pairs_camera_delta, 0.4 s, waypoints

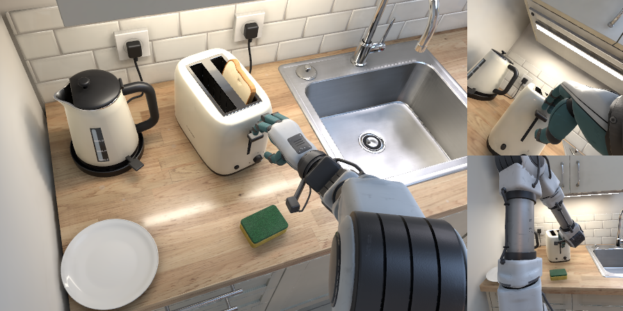R 65 -27 903, -38 2 93, -36 -92 -13, 41, tips 15 18 124, 21 75 125, 4 75 125, -12 75 121. Camera 877, 8 -58 -81

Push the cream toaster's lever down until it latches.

position x=-3 y=+22 z=+29 grip=+1 thumb thumb_x=+0 thumb_y=+0 thumb_z=+0 index index_x=+0 index_y=+0 index_z=+0 middle middle_x=+0 middle_y=-1 middle_z=+0 ring ring_x=+0 ring_y=+0 ring_z=+0
